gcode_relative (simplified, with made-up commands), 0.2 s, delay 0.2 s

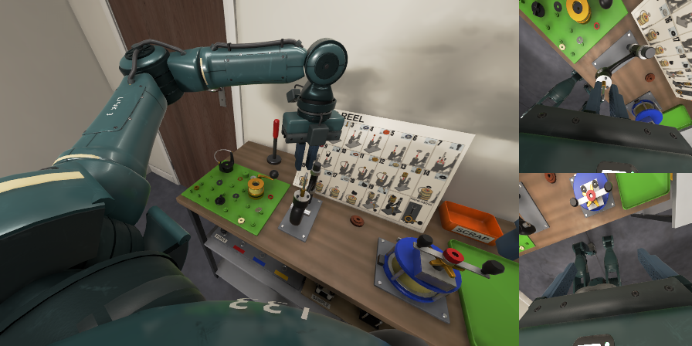R 317 -154 317, 0 0 -100, 0 -100 0, 110. L 432 171 225, 0 0 -100, 69 -72 0, 15. Base. Head 37 40. Camera 97 51 483, 61 46 -64, 60 -80 0

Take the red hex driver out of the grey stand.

T2 G91 G1 X5.4 Y32.6 Z1.1 A-0.2 B0.0 C-18.0 S37.4
